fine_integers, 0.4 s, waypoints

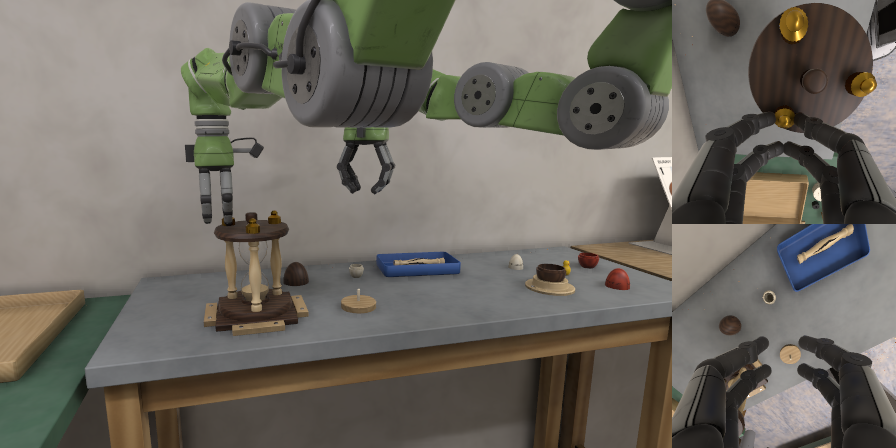R 592 -174 227, 0 1 -100, -82 -58 0, 32, tips 19 -24 146, 18 24 146, -18 24 146, -18 -23 146. L 655 136 187, 0 0 -100, -93 35 0, 18, tips 18 17 147, 18 -17 146, -18 -6 143, -18 6 143. Base. Camera -131 440 334, 79 -58 -20, -60 -80 -1
59238,-17447,22716,-27844,14406,49,3217,1853,-2387,14630,1842,2430,14604,-1842,2354,14641,-1842,-2337,14630,65512,13574,18706,17838,-25854,-3,1784,1813,1718,14658,1842,-1666,14635,-1842,-636,14279,-1842,624,14282,0,0,0

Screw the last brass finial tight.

59234,-17499,22712,-27966,14238,63,3232,1853,-2460,14639,1842,2423,14603,-1842,2300,14631,-1842,-2256,14616,66648,12289,18665,3650,-31159,-43,381,1803,672,14287,1842,-182,14102,-1842,-219,14107,-1842,214,14103,-25,40,3
